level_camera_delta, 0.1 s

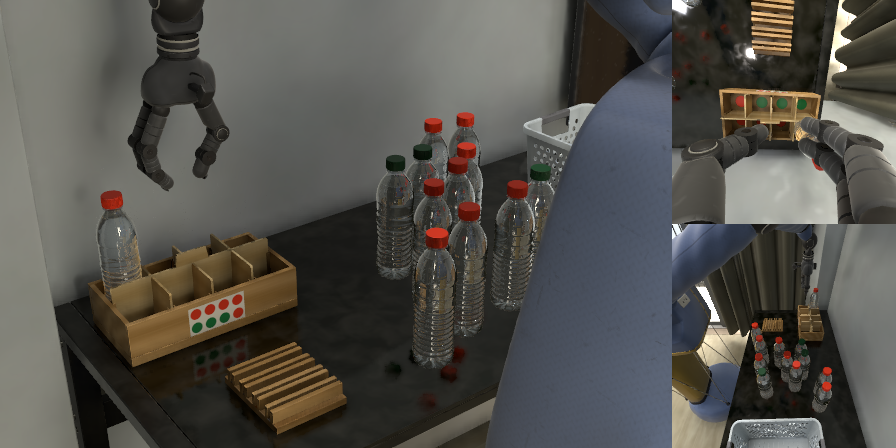R -243 600 1339, -7 100 -2, -82 -7 -57, 41, tips 0 -32 177, 15 31 178, -15 31 178. Camera 1643, -1 46 89, 100 2 0

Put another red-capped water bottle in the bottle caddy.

R564499486499500499501t500500500i500500500m500500500
